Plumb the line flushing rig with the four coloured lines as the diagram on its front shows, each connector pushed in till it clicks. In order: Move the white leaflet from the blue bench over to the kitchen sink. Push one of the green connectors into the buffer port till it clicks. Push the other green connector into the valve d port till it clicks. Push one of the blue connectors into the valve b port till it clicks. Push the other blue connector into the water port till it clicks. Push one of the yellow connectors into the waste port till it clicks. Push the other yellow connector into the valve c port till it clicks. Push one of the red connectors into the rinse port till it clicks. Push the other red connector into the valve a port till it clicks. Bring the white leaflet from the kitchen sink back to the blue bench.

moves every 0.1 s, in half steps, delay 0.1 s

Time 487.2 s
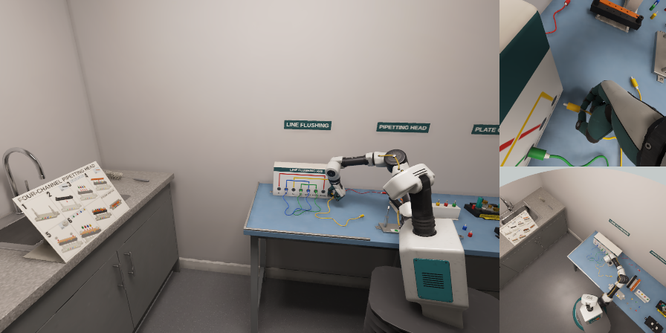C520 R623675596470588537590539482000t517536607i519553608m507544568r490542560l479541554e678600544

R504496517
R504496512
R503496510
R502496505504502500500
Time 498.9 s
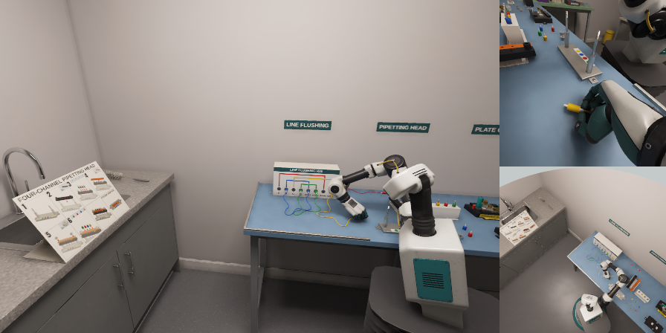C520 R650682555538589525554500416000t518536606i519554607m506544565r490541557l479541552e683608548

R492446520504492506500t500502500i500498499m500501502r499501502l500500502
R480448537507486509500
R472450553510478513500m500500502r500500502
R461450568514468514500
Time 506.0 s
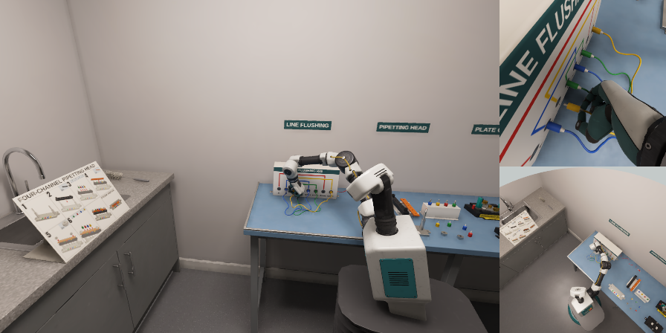C520 R567675607471586541591539484000t518536607i519553608m507544567r490541560l478540555e621603551

R504496512
R504496509
R503496507502500501500
R502496504507502500500
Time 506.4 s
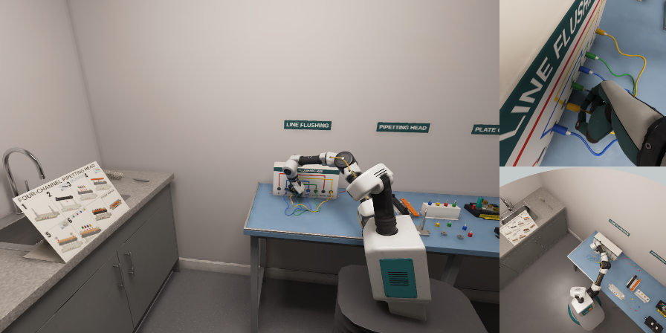C520 R567676610471586542591538484000t517536607i519553608m507544567r490541560l478540555e621604551

R502496501513504499500i501497498
R500496500515504498500t501504498i501496498r500500499l501501499
R500498500514504500500m500500499r500501498
R503498499510504499500t501505498i501495498m500500498l500501498
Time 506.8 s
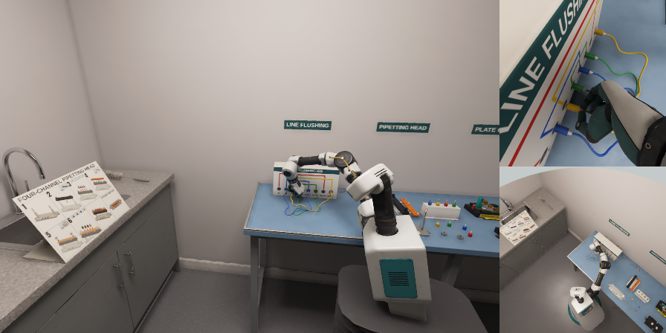C520 R567675610473582550591539485000t518536606i519553608m507544567r490541560l479540554e620604551

R503496499i501495497m500500497r500501498
Rt501506497r500501498l500501498
Ri501495497m500501498r499501498
Rm500501498
hold
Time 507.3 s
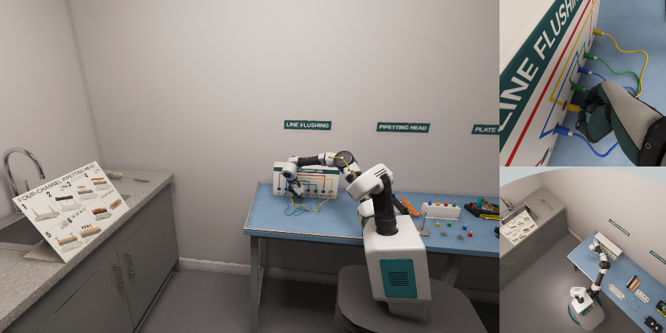C520 R567675610474581552591539485000t518536606i519553608m507545564r490543557l478542552e620603551

R502498501
R501498503503500499500
R500498507506500499500
R500498512507500497500
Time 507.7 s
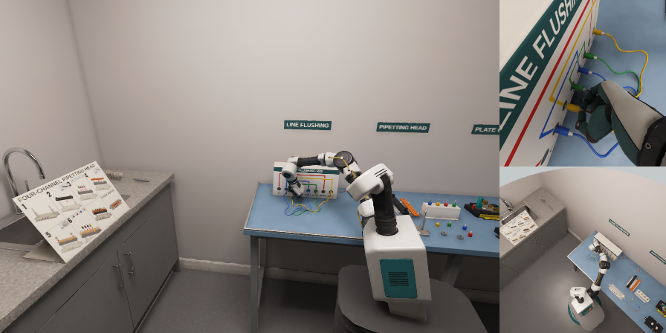C520 R567676610475581553591538485000t518536606i520553608m507545563r489543557l478542552e619603551

R502498515506498499500
R503496518
R504496519
R504496517
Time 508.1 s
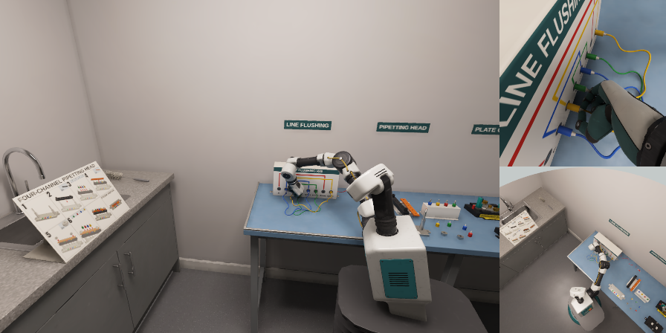C520 R567676612476580555591538486000t518537606i519553607m507545563r489543557l478542552e618604550

hold
hold
R502496508
R500496500
R499496494
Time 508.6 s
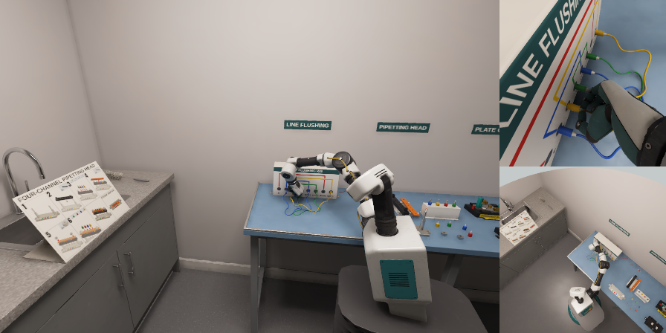C520 R567676612476580555592538485000t518537606i519553607m507545563r489543557l478542552e618604551

R500496488
R500496488
hold
hold
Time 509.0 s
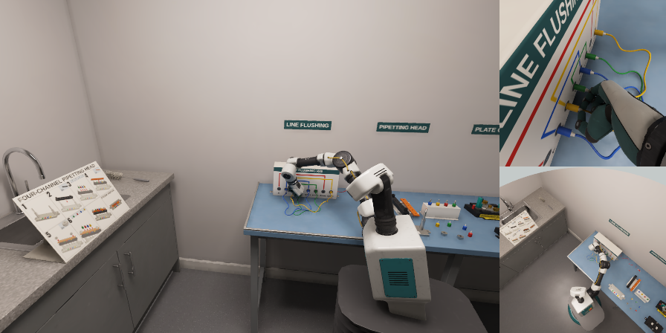C520 R568676612476580555591538486000t518537606i520553608m507545563r489543557l478542552e618603550

hold
hold
hold
R502496497500500500500r500500499l500500499
Ri500495497
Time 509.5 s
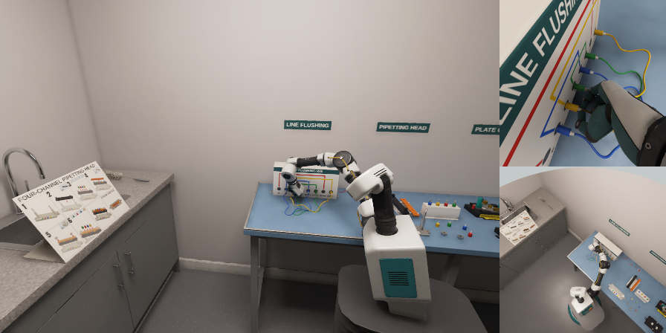C520 R567676611475580555591538486000t518537606i520553608m507545563r489543557l478542552e618603550

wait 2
R500496496
Rt500503498i501497498m500500502r500500501l500499501
R499496494t500499499i500503499m500499505r500499504l501498503
Rt499495501i499508500m500500507r500498508l501498507
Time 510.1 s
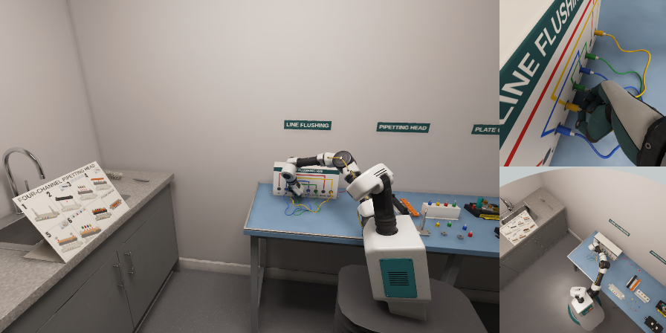C520 R567676611476580555592538486000t518537606i519553608m507545564r490543556l478541551e618603550

Rt499495501i498509500m500499509r500499505l501498507
Rt499496501i498508501m500498505
Ri499506501m500499504r500500502
Ri499505500l500500501
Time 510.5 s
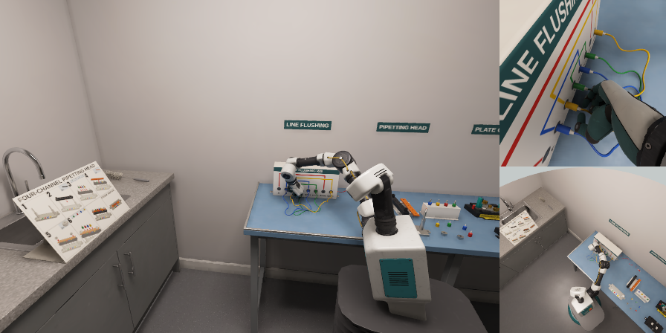C520 R567676611476580555592538486005t517532607i518561608m507543572r490541563l478539558e618603550

Rr500500502
Rr500500502
hold
R504492493i499501501r500499501
R505486489
